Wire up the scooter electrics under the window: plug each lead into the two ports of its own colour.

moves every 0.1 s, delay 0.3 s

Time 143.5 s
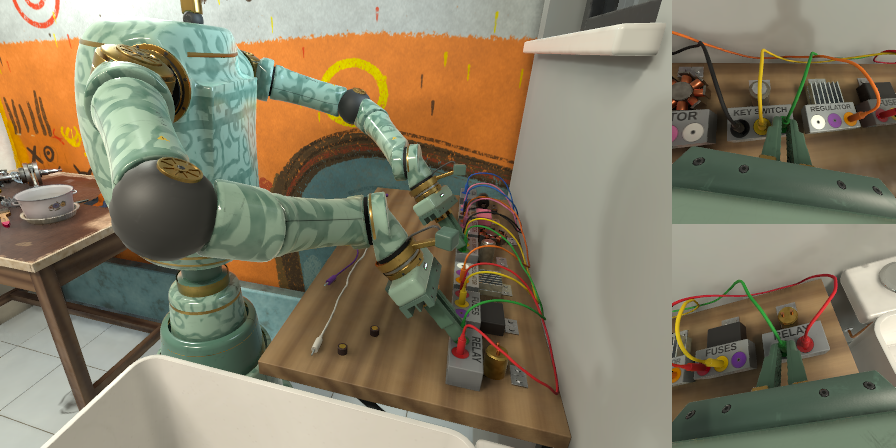C524 R548598369564574480469500405009e463535333 L571598442555574462444500417009e513535526

R499498500 L499499501
R495494501 L494493504
R489488503500499501500 L488484509e502488514
R481479506499497503500 L479474516504503501500
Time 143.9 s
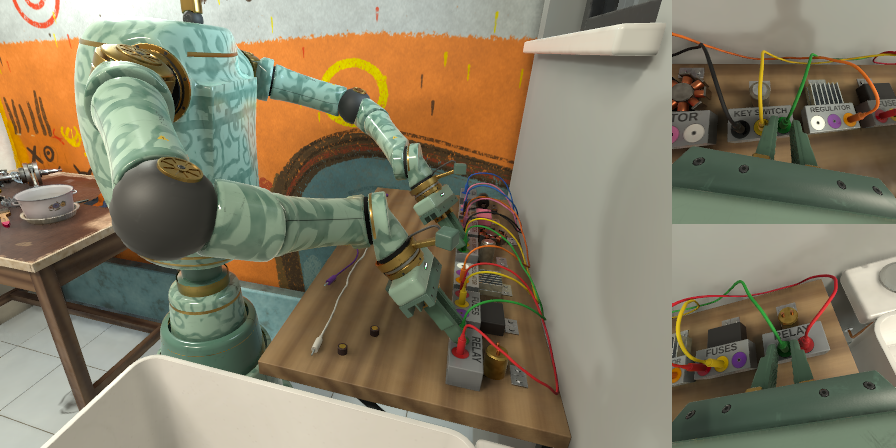C524 R548598369564574480469500405018e463534333 L571598442555574462444500417018e513535526

R476474508496494507500 L473468522510506503500
R474477508493490513500 L474475526516510506500
R474483506490485519500 L477486529522513509500
R475489505489482523500 L480494530524514510500
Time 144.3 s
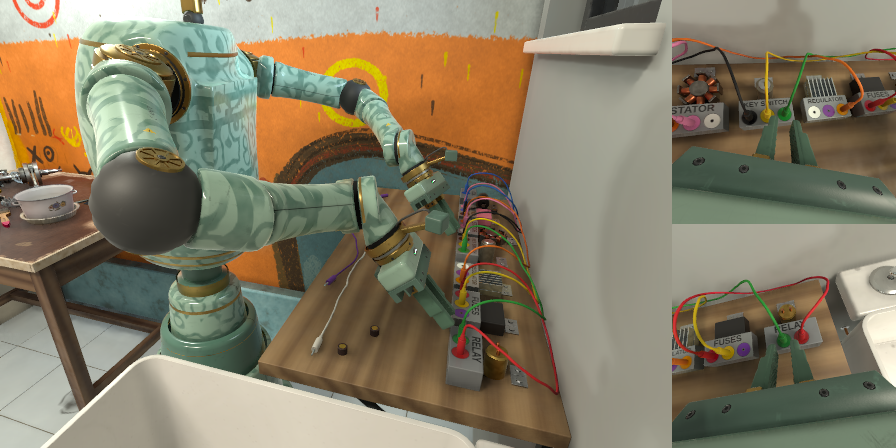C524 R542591371562576480472498404018e460532331 L565590447553576464441503419018e514530532

R476494505488482524503e512485503 L483499529523514509504
R477498505488482523500 L485502528523514509500
R477501505488482523500 L486505528523513509500
R477504504488482524500 L486505528523513509500
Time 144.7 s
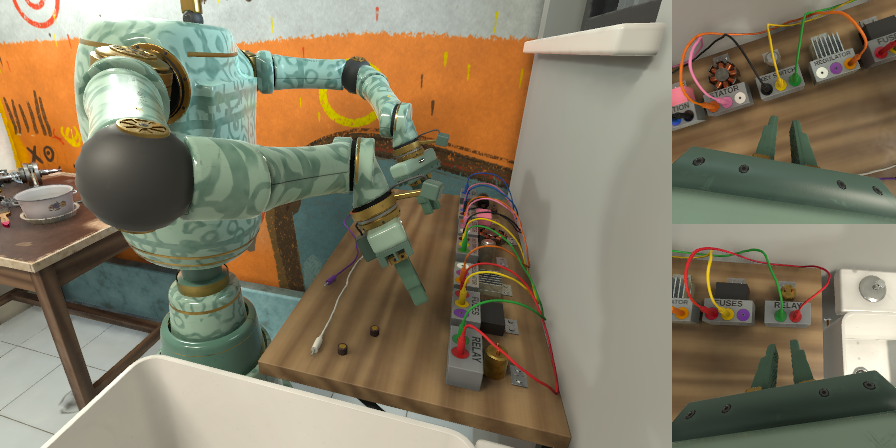C524 R531585373544588480497479402018e460526330 L556584459539590481426518435018e515516537

R478505504488482523500 L486506527523514509500
R479506505489482523500 L487505528524514509500
R479507505489482523500 L487505527523514509500
R479507504488482523500 L487505527523514509500
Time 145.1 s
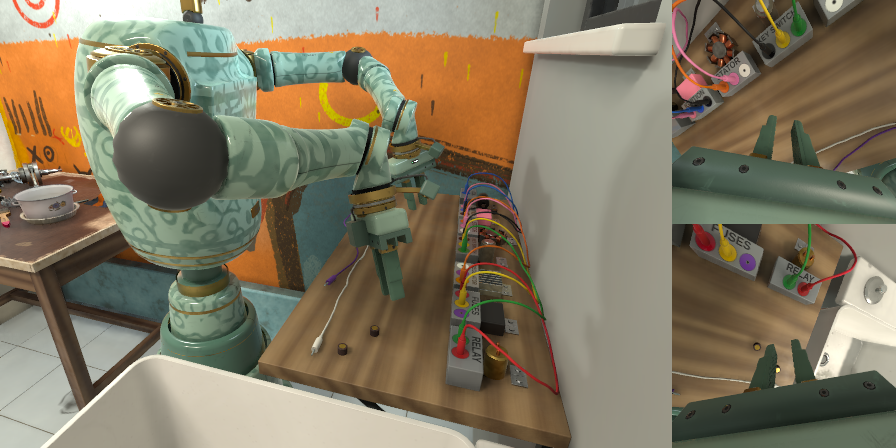C524 R522586375519594472532467411021e467522333 L550586471526596505413526458022e515510534

R480507504488482522500 L486506526523513508500
R480508505488482523500 L486507526523513508500
R481509505488482523500 L487508526523514509500
R482509505488483522500 L488509525523513509500
